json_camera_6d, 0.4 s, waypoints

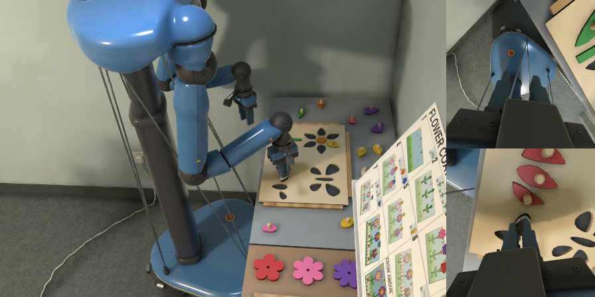R 215 84 1606, 13 75 65, 92 -34 21, 11. L 96 -118 1817, 13 74 66, 53 50 -68, 35. Base. Camera 1185, -13 -75 -65
{"right": {"position": [0.215, 0.084, 1.606], "rotation": [-0.373, -0.575, 0.728, 0.919, -0.337, 0.205], "gripper": 0.011}, "left": {"position": [0.096, -0.118, 1.817], "rotation": [0.836, -0.438, 0.329, 0.532, 0.504, -0.680], "gripper": 0.035}, "base": [0.000, 0.000, 0.000]}

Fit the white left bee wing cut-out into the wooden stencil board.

{"right": {"position": [0.218, 0.091, 1.612], "rotation": [-0.373, -0.575, 0.728, 0.919, -0.337, 0.205], "gripper": 0.001}, "left": {"position": [0.096, -0.118, 1.817], "rotation": [0.836, -0.439, 0.329, 0.532, 0.503, -0.681], "gripper": 0.034}, "base": [0.000, 0.000, 0.000]}
